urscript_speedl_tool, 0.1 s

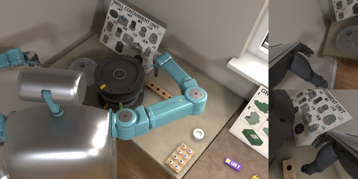R 122 1175 962, -4 100 0, 0 0 100, 68, tips 15 5 124, 21 88 125, 4 89 125. L -504 1068 884, 1 100 0, 11 0 -99, 90, tips 15 6 125, 21 -99 125, 4 -100 125. Base. Camera 2050, 0 82 57, 100 0 0

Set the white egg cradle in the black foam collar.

speedl(in_tool([0.000, 0.000, 0.000, 0.00, 0.00, 0.00]), a=5) # right
rq_move(74) # right
set_thumb([0.000, 0.000, 0.000]) # right
set_index([0.000, 0.000, 0.000]) # right
set_middle([0.000, 0.000, 0.000]) # right
speedl(in_tool([0.000, 0.000, 0.000, 0.00, 0.00, 0.00]), a=5) # left
rq_move(14) # left
set_thumb([0.000, 0.000, 0.000]) # left
set_index([0.000, 0.000, 0.000]) # left
set_middle([0.000, 0.000, 0.000]) # left
set_base([0.048, 0.107, -0.39])
